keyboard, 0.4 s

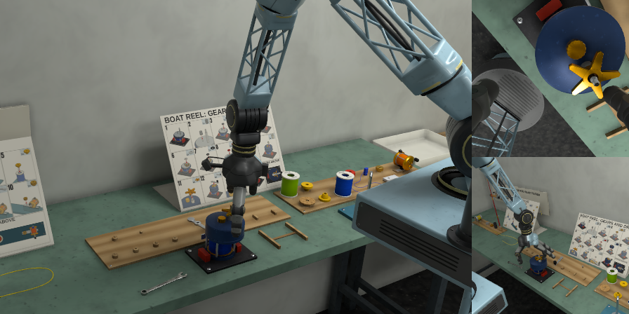R 60 788 1436, 0 100 0, 8 0 100, 113, tips 0 -68 176, 30 124 157, 0 69 178, -30 124 157. Base. Camera 926, 3 40 92, 100 -7 0

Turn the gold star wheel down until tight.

> a2 s36 x3 middle 0 -1 0
